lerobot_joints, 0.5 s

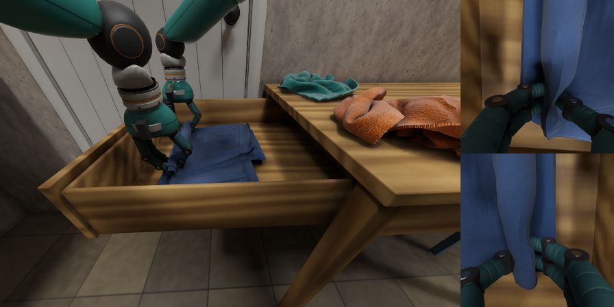R joints 108 47 -109 53 122 -66 -34, 619 -239 703, -12 8 -99, 59 81 0, 3, tips 0 -25 144, 12 -6 144, -12 -5 144. L joints 118 15 -103 78 88 -58 144, 472 -127 703, 12 -7 -99, -59 -80 -1, 6, tips 0 27 144, 12 4 144, -12 4 145. Torso joints 383. Base. Head -40 34. Camera 163 -57 925, 63 -53 -57, -65 -76 0
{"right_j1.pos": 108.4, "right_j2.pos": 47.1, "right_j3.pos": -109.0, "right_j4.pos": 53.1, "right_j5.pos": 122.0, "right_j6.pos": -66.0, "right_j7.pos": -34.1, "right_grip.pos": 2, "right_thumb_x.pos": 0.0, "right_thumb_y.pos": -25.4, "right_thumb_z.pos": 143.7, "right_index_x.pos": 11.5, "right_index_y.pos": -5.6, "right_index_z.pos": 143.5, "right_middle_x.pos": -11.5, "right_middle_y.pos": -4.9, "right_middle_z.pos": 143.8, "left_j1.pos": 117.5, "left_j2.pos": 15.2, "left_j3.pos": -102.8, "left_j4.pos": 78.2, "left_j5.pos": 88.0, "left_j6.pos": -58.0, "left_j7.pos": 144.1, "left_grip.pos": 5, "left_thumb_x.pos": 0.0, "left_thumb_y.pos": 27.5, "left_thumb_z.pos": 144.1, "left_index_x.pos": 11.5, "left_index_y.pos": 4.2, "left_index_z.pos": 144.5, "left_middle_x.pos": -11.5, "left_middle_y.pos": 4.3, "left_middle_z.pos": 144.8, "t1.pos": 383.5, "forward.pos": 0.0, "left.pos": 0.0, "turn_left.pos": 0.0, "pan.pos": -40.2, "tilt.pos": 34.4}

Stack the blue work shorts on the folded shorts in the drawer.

{"right_j1.pos": 108.9, "right_j2.pos": 47.6, "right_j3.pos": -108.8, "right_j4.pos": 53.9, "right_j5.pos": 121.9, "right_j6.pos": -66.3, "right_j7.pos": -33.8, "right_grip.pos": 45, "right_thumb_x.pos": 0.0, "right_thumb_y.pos": -38.7, "right_thumb_z.pos": 145.4, "right_index_x.pos": 11.5, "right_index_y.pos": 39.5, "right_index_z.pos": 145.8, "right_middle_x.pos": -11.5, "right_middle_y.pos": 34.8, "right_middle_z.pos": 146.2, "left_j1.pos": 118.0, "left_j2.pos": 15.4, "left_j3.pos": -102.4, "left_j4.pos": 78.5, "left_j5.pos": 88.3, "left_j6.pos": -58.6, "left_j7.pos": 144.1, "left_grip.pos": 44, "left_thumb_x.pos": 0.0, "left_thumb_y.pos": 38.4, "left_thumb_z.pos": 145.8, "left_index_x.pos": 11.5, "left_index_y.pos": -34.6, "left_index_z.pos": 146.6, "left_middle_x.pos": -11.5, "left_middle_y.pos": -39.1, "left_middle_z.pos": 145.6, "t1.pos": 383.5, "forward.pos": -0.1, "left.pos": 0.0, "turn_left.pos": 0.0, "pan.pos": -40.1, "tilt.pos": 34.4}
